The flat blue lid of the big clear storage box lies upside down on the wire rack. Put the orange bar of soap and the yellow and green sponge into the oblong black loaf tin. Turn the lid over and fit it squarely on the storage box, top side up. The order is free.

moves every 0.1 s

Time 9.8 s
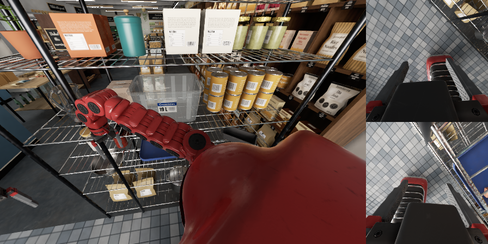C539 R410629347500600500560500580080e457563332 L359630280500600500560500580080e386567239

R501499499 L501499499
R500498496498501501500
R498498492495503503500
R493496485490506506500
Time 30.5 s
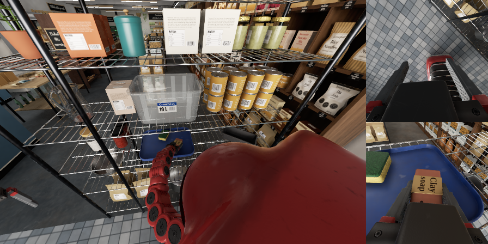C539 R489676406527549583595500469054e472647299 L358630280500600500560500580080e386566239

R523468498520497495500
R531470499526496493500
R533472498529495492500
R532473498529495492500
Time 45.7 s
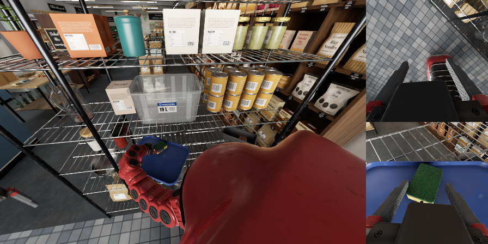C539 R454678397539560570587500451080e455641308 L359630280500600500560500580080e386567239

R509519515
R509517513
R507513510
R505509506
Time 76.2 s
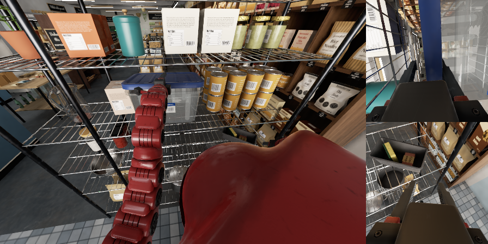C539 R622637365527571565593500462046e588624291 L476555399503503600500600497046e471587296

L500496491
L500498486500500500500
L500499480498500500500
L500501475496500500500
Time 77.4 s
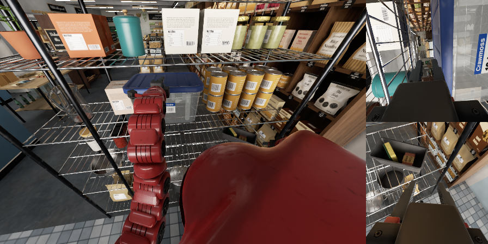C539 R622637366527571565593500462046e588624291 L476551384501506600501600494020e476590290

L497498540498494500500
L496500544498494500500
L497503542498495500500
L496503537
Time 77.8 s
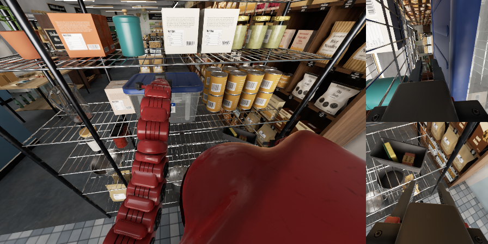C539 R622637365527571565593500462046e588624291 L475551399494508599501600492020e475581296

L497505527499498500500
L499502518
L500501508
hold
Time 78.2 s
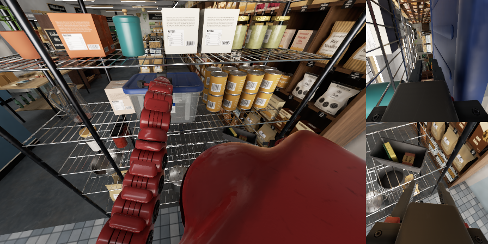C539 R622637365527571565593500462046e588624291 L474553408492509599501600491020e474575299

hold
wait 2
L500500498499500500500
L500502498498500500500
L500504497497500500500
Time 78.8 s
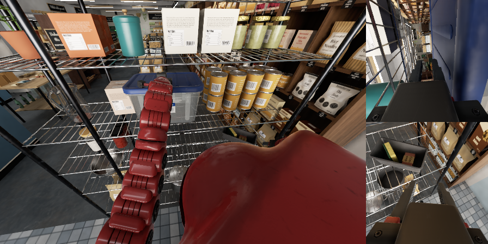C539 R622637365527571565593500462046e588624291 L474553408492510599501600490020e474575299

L500506497496500499500
L500506497496500499500
L500506497496500499500
L501506497496500500500
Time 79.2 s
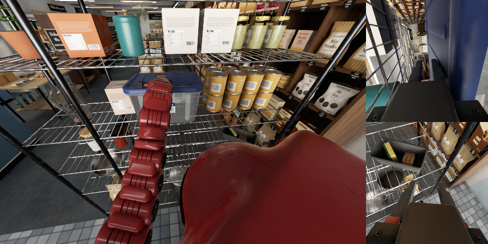C539 R622637365527571565593500462046e588624291 L474556408492515599502599485020e474574299

L501506497496500500500
L501506497496500500500
L501508497496500500500
L501510496496500500500
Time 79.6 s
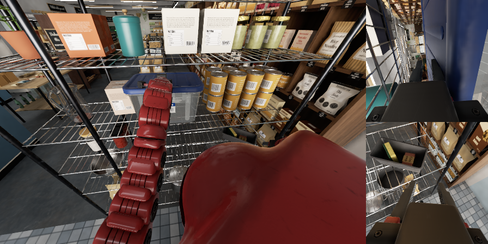C539 R622637365527571565593500462046e588624291 L474557407492518598502598482018e474573299

L501512496
L501513496
L500515497
L500517497
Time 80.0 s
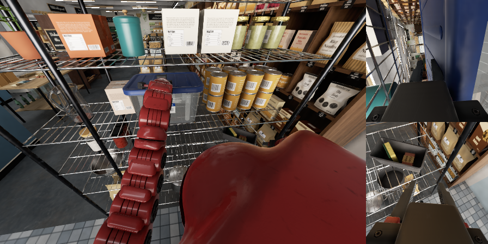C539 R622637366527571565593500462046e588624292 L474559407492519598502598481018e474575300

L500513497
L500512497
hold
hold
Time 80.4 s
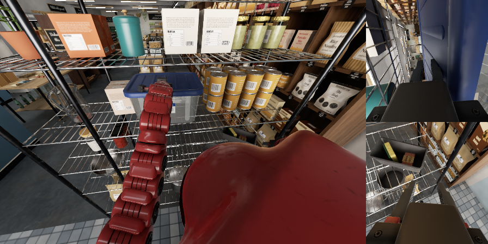C539 R622637366527571565593500462046e588624291 L474560407492518598502598482016e474577299

hold
L500503498
L500497498
L500493496498500500500
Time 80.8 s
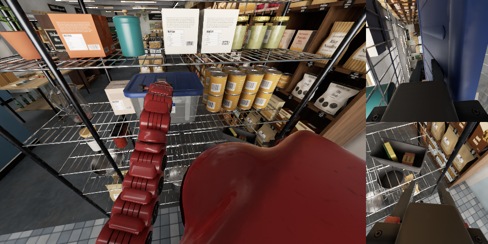C539 R622637366527571565593500462046e588624292 L474560407492519598502598482018e474576299

L500490493501500500500
L501487485504500500500
R500498497500500500500 L501483476506500500500
L498484465505500500500
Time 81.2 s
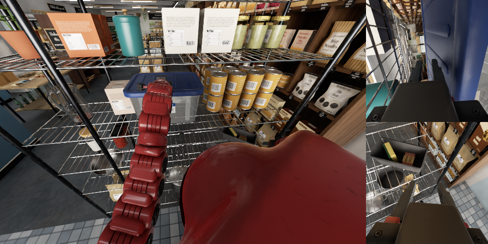C539 R622637365527571565593500462046e588624291 L474556402492516598502599485020e475578297

L491486459
L478489456
R500499499 L468492456501500500500
L458494457
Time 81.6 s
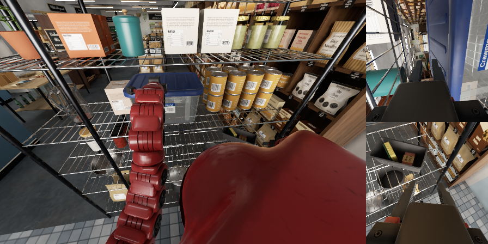C539 R621637365527571565593500462046e588624291 L468553388492513599502599487020e473585292

L453497458
Re500500500 L450502459500499500500e465513488
L450504460
L450508461
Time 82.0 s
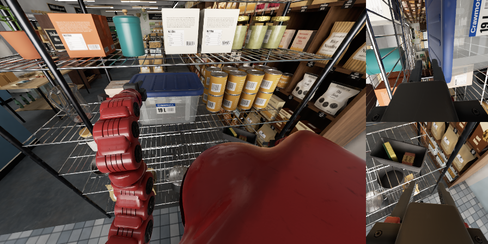C539 R622637365527571565593500462046e588624291 L451553374492512599502599488020e462590288

L450510462
L450512462500499501500
L450515463
L450516463
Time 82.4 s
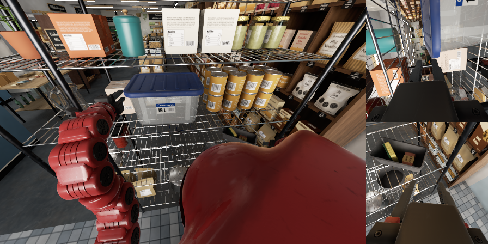C539 R622637365527571565593500462046e588624291 L434558361491512599502599488020e449597281

L450515463500499500540
L452517464499499500540
L455515466499499500540
L464512473500499500534
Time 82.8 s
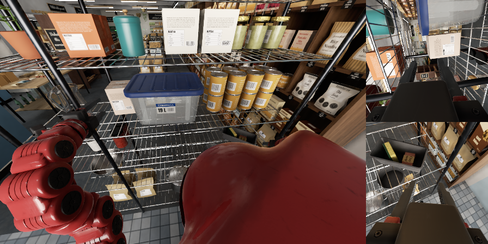C539 R622637366527571565593500462046e588624291 L417564349490512599502599488051e435602273

L475510480
L487505488
L495501494
hold
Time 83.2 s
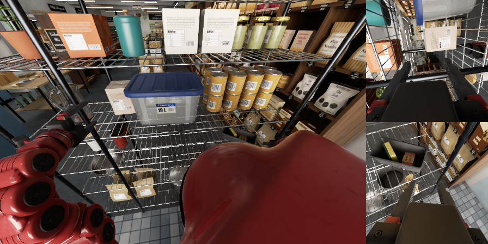C539 R622637366527571565593500462046e588624291 L411567345489512599502599488071e431605269

hold
hold
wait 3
L507497502500500500460e508497504
L516495507500500500460e515496508
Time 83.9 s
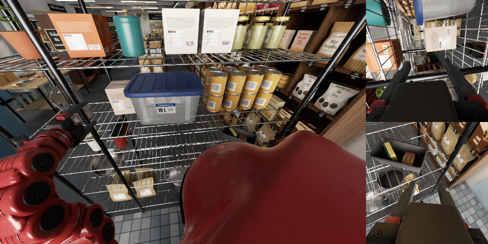C539 R622637366527571565593500462046e588624291 L411567345489512599502599488071e431605270

L531491515501501500460e525494515
L544489521501501500467
L553486526502501500500
L557485528
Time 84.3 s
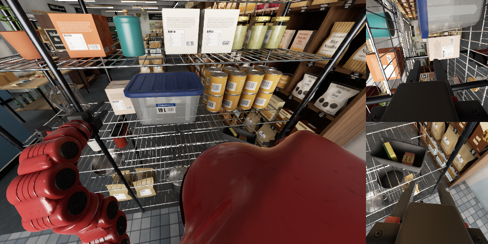C539 R622637366527571565593500462046e588624291 L424563352490511599502599489026e441602275

L559485528502501501500
L559485527
L559484525
L560484525502501500500
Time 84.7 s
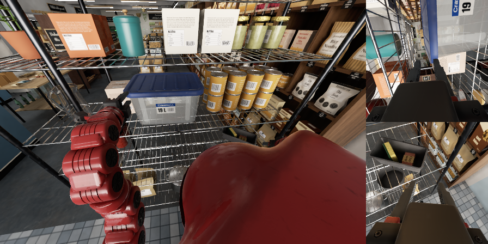C539 R622637366527571565593500462046e588624291 L445558363491510599501600490026e457598282

L561485525
L561486525
L557485525502500500500
L551488527
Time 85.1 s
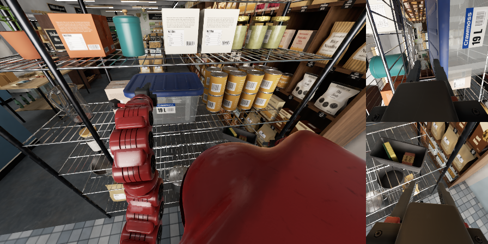C539 R622637365527571565593500462046e588624291 L466553372492509599501600491026e473593287

L537493533
L523495540
L508500547500500500500
L500502550
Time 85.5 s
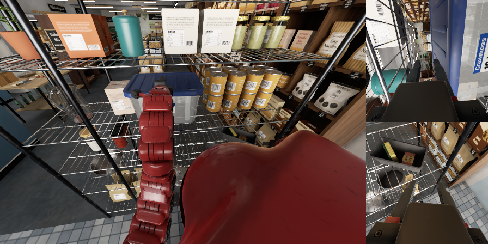C539 R621637365527571565593500462046e588624291 L476552384492508599501600492026e480588292

L495503550499501500500
L495505548
L495505541498501500500
L496507534498500500500
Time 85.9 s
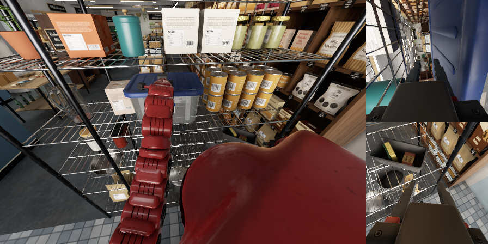C539 R622637365527571565593500462046e588624291 L475554403492510599500599490026e477578298

L496505523498500500500
L497503514
L498502506499500500500
hold
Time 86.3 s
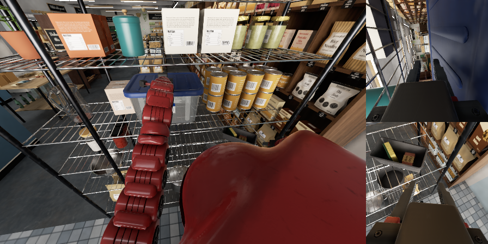C539 R622637365527571565593500462046e588624291 L474556412492512599500599488026e476572300

L499498499
hold
hold
hold
L500499498
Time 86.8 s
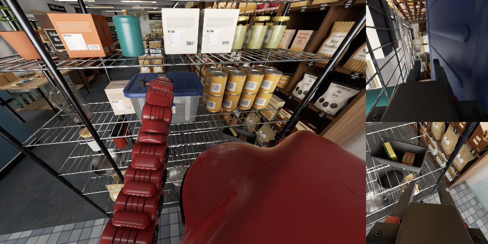C539 R622637365527571565593500462046e588624291 L474556412492513599500599487026e476571301

L500501498499501499500
L500503498498501499500
L499504498497500499500
L500505498496500499500
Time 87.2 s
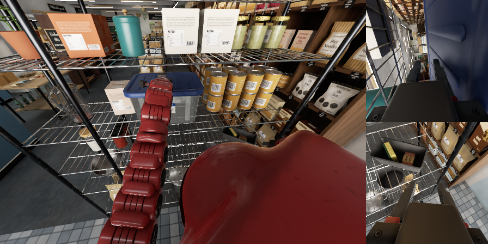C539 R622637365527571565593500462046e588624291 L474557412493515599501599485026e475571301

L500506498
L500507498
L500508499499500500500
L500507499499500500500
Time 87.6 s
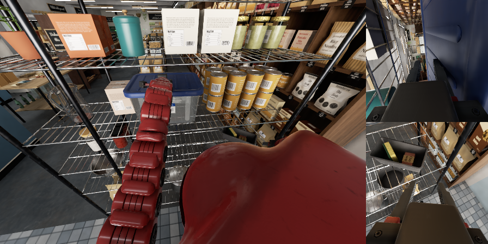C539 R622637365527571565593500462046e588624291 L474559413493518598502598483026e475570301

L500509499
L500510499
hold
L500510499
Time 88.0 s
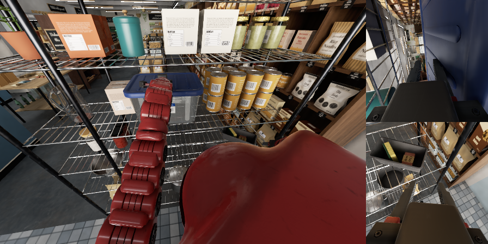C539 R622637366527571565593500462046e588624291 L474559413493518598501598482025e475569301

hold
hold
L500510499499500499500
L500511498498500499500
L500511498497500499500
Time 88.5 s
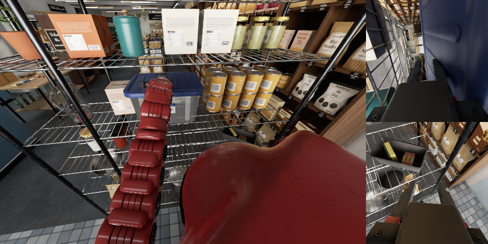C539 R622637366527571565593500462046e588624291 L474559413493519598502598481024e475569301

L500512498495500499500
L500512498495500499500
L500513497494500499500
L500513498
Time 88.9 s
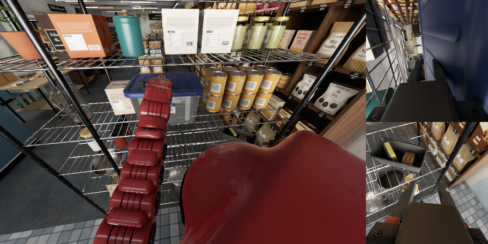C539 R622637366527571565593500462046e588624291 L474560413493521598502598479023e475567301

L500514498495500500500
hold
hold
L500505499
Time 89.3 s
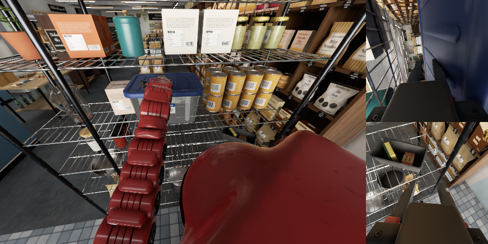C539 R622637366527571565593500462046e588624292 L474560412493521597502598479022e475567301

L500497499
L500493498498500500500
L500490496503500501500
L501489490508500501500
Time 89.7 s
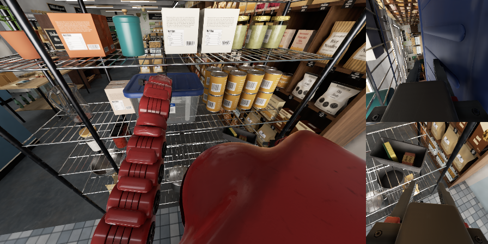C539 R622637365527571565593500462046e588624291 L474558412493521597502598479026e475565300

L502486481511500501500
L504488469509500501500
L503491459506499501500
L504494452
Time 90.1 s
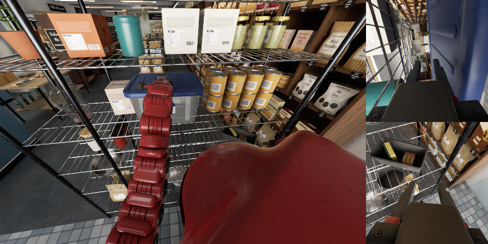C539 R622637365527571565593500462046e588624291 L475554401492512599501599488026e476579298

L504496448
L502497447
L497498447500500500540
L489500450501499500540
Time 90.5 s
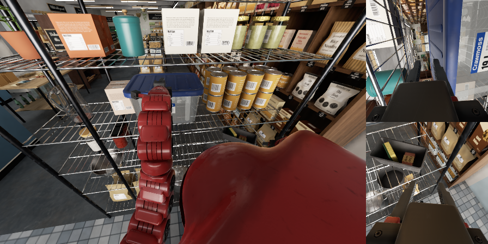C539 R622637365527571565593500462046e588624291 L475554383492511599501599489026e480588291

L480500452501498500540
L470503455501497501538
L464504456501497501500
L461504458501497501500
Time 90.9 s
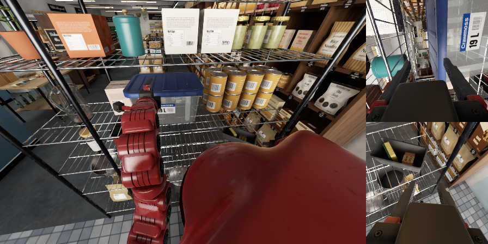C539 R622637365527571565593500462046e588624291 L464555367490509599501600491070e477595285

L463504461501497500500
L470502468501498500500
L479502477
L488500487
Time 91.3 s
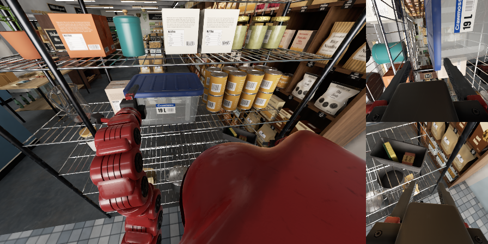C539 R622637366527571565593500462046e588624291 L455556357488507599501600493070e470599281

hold
L499499498500499500500
hold
hold
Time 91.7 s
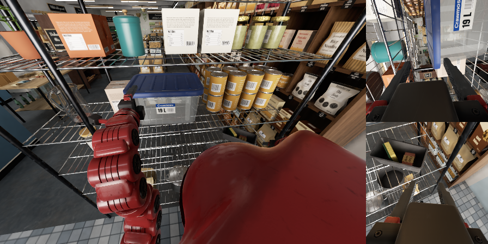C539 R622637366527571565593500462046e588624291 L454557356487507599501600493070e469599280

hold
hold
hold
hold
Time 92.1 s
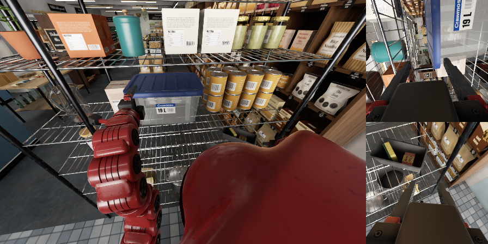C539 R622637366527571565593500462046e588624291 L454557356487507599501600493070e469599280

hold
hold
hold
hold
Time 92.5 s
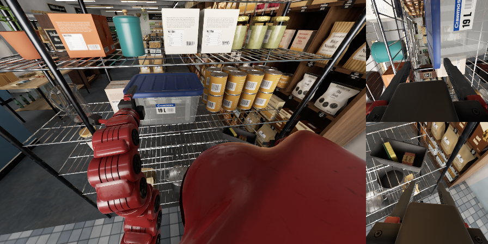C539 R622637366527571565593500462046e588624291 L454557356487507599501600493070e469599280

done
